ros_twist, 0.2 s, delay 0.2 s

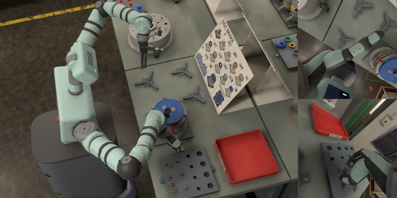R 454 -319 971, 3 1 -100, 57 -82 1, 8, tips 15 24 91, 15 53 91, 5 37 55. L 419 111 1112, -21 -89 -42, 9 -44 89, 71, tips 101 -4 42, 19 -89 104, 4 -85 108. Base. Camera 246 -1159 2545, 8 59 -80, 97 -23 -7

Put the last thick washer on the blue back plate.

right_twist: {linear: {x: 0.004, y: 0.210, z: 0.132}, angular: {x: 0.11, y: -0.23, z: -0.12}}
right_gripper: {position: 0.000}
right_thumb: {thumb_x: 0.000, thumb_y: 0.000, thumb_z: 0.000}
right_index: {index_x: 0.000, index_y: 0.000, index_z: 0.000}
right_middle: {middle_x: 0.000, middle_y: 0.000, middle_z: 0.000}
left_twist: {linear: {x: 0.000, y: 0.002, z: 0.000}, angular: {x: 0.00, y: 0.00, z: 0.00}}
left_gripper: {position: 0.071}
left_thumb: {thumb_x: 0.000, thumb_y: 0.000, thumb_z: 0.000}
left_index: {index_x: 0.000, index_y: 0.000, index_z: 0.000}
left_middle: {middle_x: 0.000, middle_y: 0.000, middle_z: 0.000}
cmd_vel: {linear: {x: 0.000, y: 0.000}, angular: {z: 0.00}}
